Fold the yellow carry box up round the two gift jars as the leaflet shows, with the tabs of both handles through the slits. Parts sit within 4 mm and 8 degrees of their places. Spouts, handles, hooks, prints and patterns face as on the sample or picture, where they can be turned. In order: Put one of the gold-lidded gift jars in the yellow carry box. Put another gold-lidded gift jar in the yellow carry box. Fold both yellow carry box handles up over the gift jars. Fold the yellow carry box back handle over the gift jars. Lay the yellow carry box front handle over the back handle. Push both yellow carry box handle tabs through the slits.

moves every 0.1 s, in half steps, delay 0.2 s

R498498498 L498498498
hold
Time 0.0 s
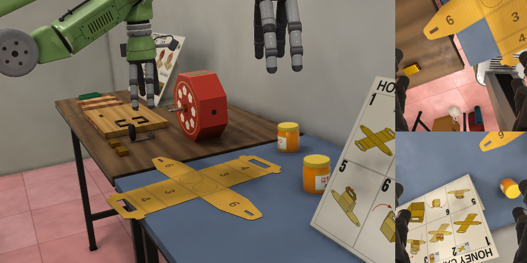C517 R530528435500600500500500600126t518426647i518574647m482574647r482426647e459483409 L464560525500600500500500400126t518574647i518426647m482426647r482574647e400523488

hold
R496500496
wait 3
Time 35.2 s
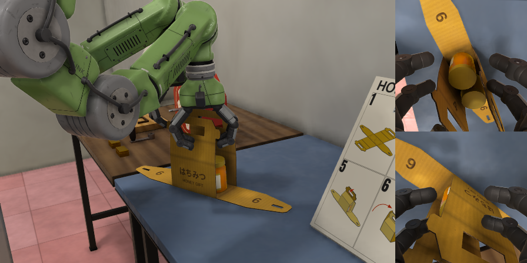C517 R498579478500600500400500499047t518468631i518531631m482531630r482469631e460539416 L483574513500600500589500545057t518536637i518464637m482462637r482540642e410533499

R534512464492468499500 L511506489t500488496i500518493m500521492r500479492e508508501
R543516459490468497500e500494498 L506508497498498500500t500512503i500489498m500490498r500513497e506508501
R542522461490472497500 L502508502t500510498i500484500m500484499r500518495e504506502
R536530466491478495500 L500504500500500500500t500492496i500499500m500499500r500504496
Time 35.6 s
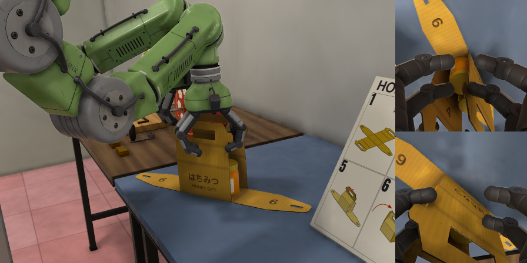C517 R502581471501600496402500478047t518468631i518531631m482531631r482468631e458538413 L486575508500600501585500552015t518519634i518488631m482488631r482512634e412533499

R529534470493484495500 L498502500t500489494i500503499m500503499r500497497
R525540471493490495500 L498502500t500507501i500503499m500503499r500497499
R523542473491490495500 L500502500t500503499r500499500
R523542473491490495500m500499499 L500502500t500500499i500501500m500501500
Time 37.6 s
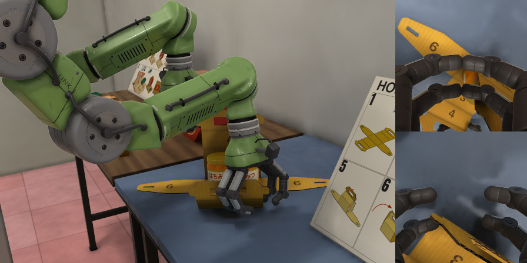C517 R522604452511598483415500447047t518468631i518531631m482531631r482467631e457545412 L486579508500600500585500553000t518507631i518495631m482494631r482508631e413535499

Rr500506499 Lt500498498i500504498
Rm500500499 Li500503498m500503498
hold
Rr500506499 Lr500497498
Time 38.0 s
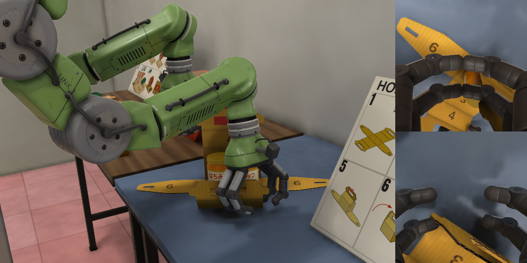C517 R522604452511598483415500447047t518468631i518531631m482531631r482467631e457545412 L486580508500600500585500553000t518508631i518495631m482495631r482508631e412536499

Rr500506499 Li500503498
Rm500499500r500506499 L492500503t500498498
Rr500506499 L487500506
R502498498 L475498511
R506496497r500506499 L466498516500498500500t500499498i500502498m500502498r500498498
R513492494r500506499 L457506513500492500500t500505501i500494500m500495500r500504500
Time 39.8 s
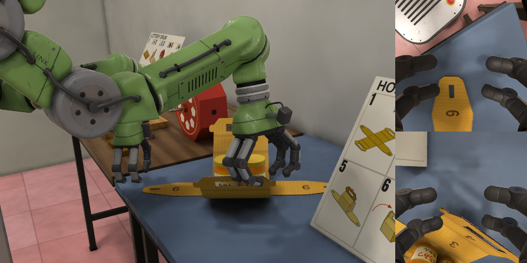C517 R525584441511598483415500447047t518468631i518531631m482531631r482470631e455534411 L455604501500600501512499599048t518532631i518468631m482468630r482532631e378542497

hold
hold
hold
hold
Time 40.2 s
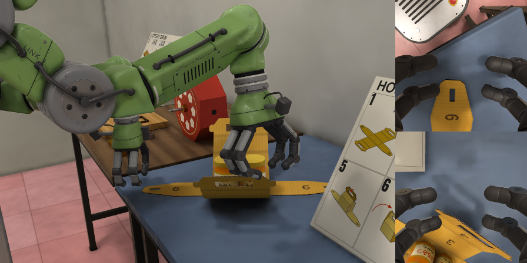C517 R525580439511598483415500447047t518468631i518531631m482531631r482469631e453533410 L454605500500600500510500599048t518532631i518468631m482468630r482532631e378542497

hold
L507498493501502510500
L515500488502502520500
L522502483503502526500
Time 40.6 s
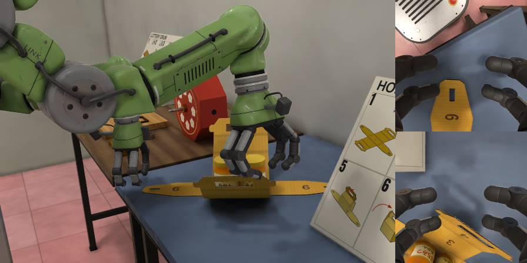C517 R525580439511598483415500447047t518468631i518531631m482531631r482469631e454533410 L454605500499600500510500599048t518532631i518468631m482468630r482532631e378542497

L524504483503504526500
L517512488502504518500
L507520495501502508500
L500520498500500502500
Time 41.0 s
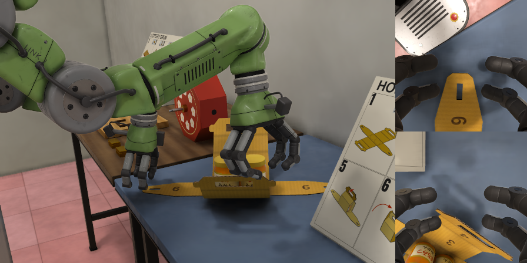C517 R525580439510598482415500447047t518468631i518531631m482531631r482469631e454533410 L459606497482598502513500599048t518532631i518468631m482468630r482532631e392543499

L498514498
L498508500
hold
Lm500500501
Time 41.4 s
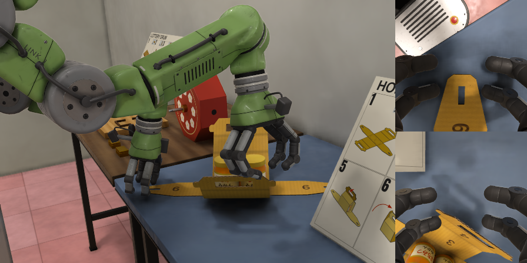C517 R525580439511598483415500447047t518468631i518531631m482531631r482469631e454533410 L459609496480598503513500599048t518532631i518468631m482468630r482532630e395544499

Lt500498500i500503500m500503501r500497501
Lt500492500i500505500m500505501r500495501
Lt500491500i500505500
L498504498500500502500t500495500i500505500m500504501r500496501
Lt500498500i500505500m500504501r500496501
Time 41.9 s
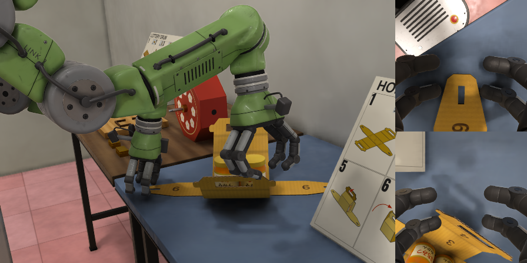C517 R525580439510598483415500447047t518468631i518531631m482531631r482469631e454533410 L459609496480598503513500599040t518527631i518471631m482471630r482529630e395544499

L496504500t500499500m500504501r500496501
Lm500504501r500496501
Lt500501499i500502499m500502500r500498500
Lt500499498i500506497m500506498r500494498
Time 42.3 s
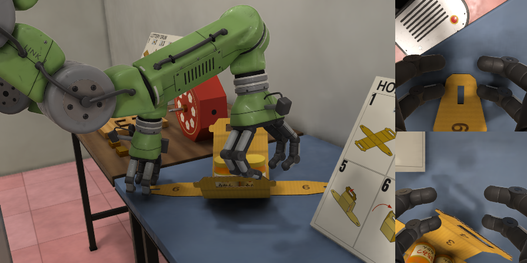C517 R525580439510598483415500447047t518468631i518531631m482531631r482469631e454533410 L459609496480598503513500599031t518523631i518477630m482474630r482526630e395544499

Lt500496498i500510496m500511496r500489496
Lt500494497i500511495m500513495r500487495
Lt500496498i500507497
Lt500498499i500503499m500512495
L498502500t500504503i500490505m500503501r500497501
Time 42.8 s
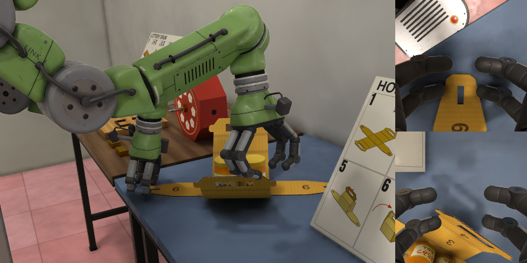C517 R525580439510598483415500447047t518468631i518531631m482531631r482469631e454533410 L459609496480598503513500599019t518520628i518485627m482474630r482526630e395544499

L498498500m500504501r500496501
L496494504r500495501
L495490511500504502500m500505500
L497488523500510502500r500496499
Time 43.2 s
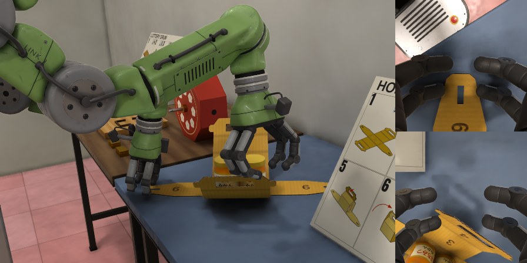C517 R525580439510598483415500447047t518468631i518531631m482531631r482469631e454533410 L459609496480598503513500599024t518521630i518482629m482475631r482525631e395544499

L496492535500516504500r500496498e501508494
L494496549500520504500m500505498r500495498
L495496557502522504500
L497496559502524504500m500506497r500495497
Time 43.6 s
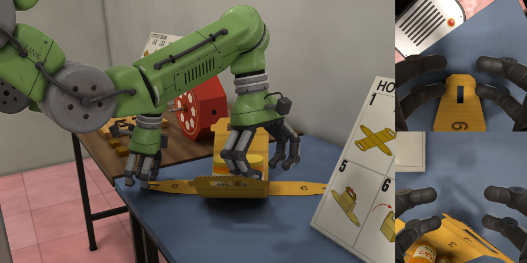C517 R525580439510598483415500447047t518468631i518531631m482531631r482469631e454533410 L458607501478597504520500598029t518522630i518478630m482475632r482524632e395544498

L499500561503526506500r500494497
L503500560505526505500m500507497
L505498560505526505500m500507497
L507498558504526504500r500493497
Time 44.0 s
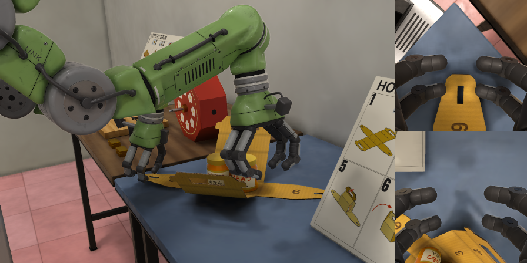C517 R525580439510598483415500447047t518468631i518531631m482531631r482469631e454533410 L458607514476597509537501593029t518522630i518478630m482475632r482524632e397547496

L507498556504526504500m500508496
L509498555502526504500
L511500557502528502500m500509496r500492496
L514500555502528500500
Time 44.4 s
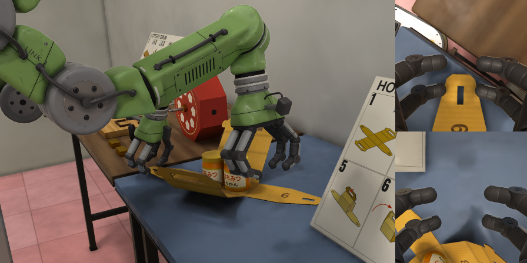C517 R525580439510598483415500447047t518468631i518531631m482531631r482469631e454533410 L459606527475596516554500584029t518522630i518478630m482475632r482524631e401550496

L516498552502528500500r500491496
L518498550502528500500m500510495
L520500550502528500500
L522500546502526500500r500490496
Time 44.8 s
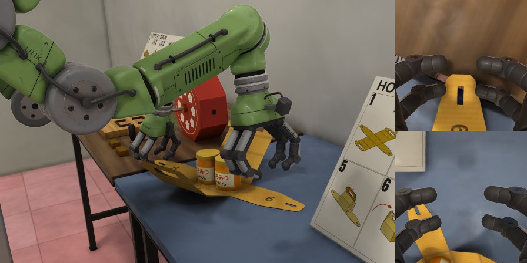C517 R525580439510598483415500447047t518468631i518531631m482531631r482469631e454533410 L463606539478595521570501571029t518522630i518478630m482475631r482525631e405552497

L523498542500526498500m500511495
L523498540500526498500r500490495
L522498536502524500500r500489495
L517498528502518500500m500512494
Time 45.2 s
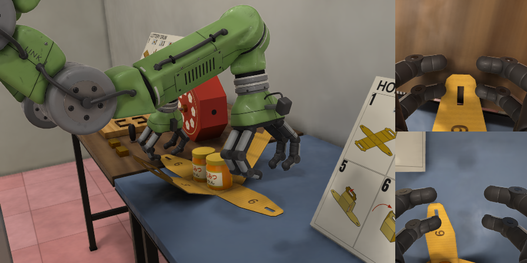C517 R525580439510598483415500447047t518468631i518531631m482531631r482469631e454533410 L468606549483595525583500556029t518522630i518478630m482475631r482525631e410554499

L510498517502512500500
Lr500488495
L500498502m500513494
L498500500
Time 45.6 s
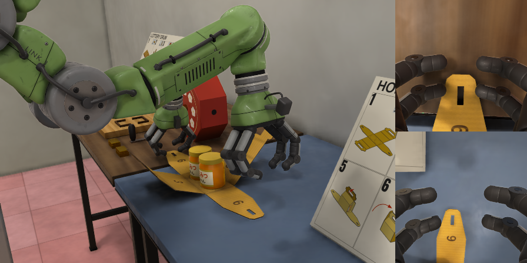C517 R525581439510598482415500447047t518468631i518531631m482531631r482469631e454533410 L472606556486595528590500544029t518522630i518478630m482475631r482525631e413555501

Lm500513493r500487494
R498498500 L498498500m500514493
R491498505502502500500 L498490498
R479498511504504502500 L500478496r500486494
R466498516508506503500 L501466494m500515493
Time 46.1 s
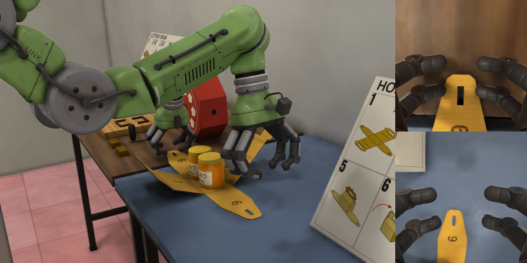C517 R525580439510598483415500447047t518468631i518531631m482531631r482469631e454533410 L472606556486595528590500543029t518522630i518478630m482475631r482525631e413555501

R456498523510506503500 L503460492
R449500528511508505500 L503456488r500485493
R447500528513510507500 L504454485m500515492
R447498528513510507500 L508454481
